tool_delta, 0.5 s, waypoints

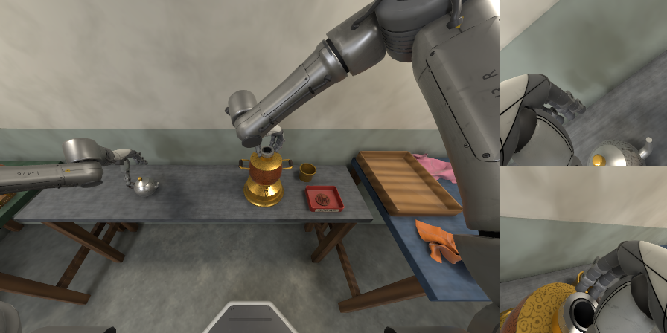R 62 430 504, 1 100 0, 79 -1 61, 53, tips 13 16 134, 26 85 136, 7 86 136, -11 79 132. L -480 554 500, 0 100 0, -3 0 -100, 104, tips 9 10 133, 25 -111 135, 7 -113 135, -12 -113 132. Base. Head 0 46. Camera 684, 0 72 69, 100 0 0

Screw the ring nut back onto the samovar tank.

R495498501501501370510t499494500i499505500m500504500r500512500 L501500499500500500500t500499500i500499500m500500500r500500500 B500500500
